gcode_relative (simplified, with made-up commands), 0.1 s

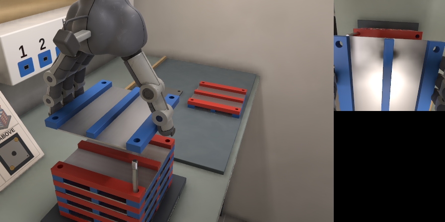R 565 248 223, 2 0 -100, 97 24 2, 152, tips 0 -95 174, 30 84 178, 0 83 177, -30 83 178. Base. Camera 270 530 462, 47 -72 -51, -82 -57 4

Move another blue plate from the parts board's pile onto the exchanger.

G91 G1 X-0.2 Y1.8 Z-4.8 A0.0 B0.0 C0.0 S140.7
